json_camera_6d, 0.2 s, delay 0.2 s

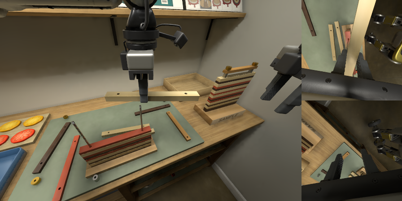R 321 4 260, 0 79 61, -19 60 -78, 43. L -18 -16 285, 0 79 61, 1 61 -79, 23. Base. Head 0 38. Camera 502, 0 -79 -61
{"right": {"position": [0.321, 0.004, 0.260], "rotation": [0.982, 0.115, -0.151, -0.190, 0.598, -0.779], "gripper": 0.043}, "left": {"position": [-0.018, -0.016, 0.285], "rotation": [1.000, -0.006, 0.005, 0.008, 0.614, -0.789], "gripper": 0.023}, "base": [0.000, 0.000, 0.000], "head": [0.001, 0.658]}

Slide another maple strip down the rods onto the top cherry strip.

{"right": {"position": [0.320, 0.004, 0.259], "rotation": [0.982, 0.115, -0.151, -0.190, 0.599, -0.778], "gripper": 0.043}, "left": {"position": [-0.018, -0.016, 0.284], "rotation": [1.000, -0.006, 0.006, 0.009, 0.614, -0.789], "gripper": 0.000}, "base": [0.000, 0.000, 0.233], "head": [0.001, 0.659]}
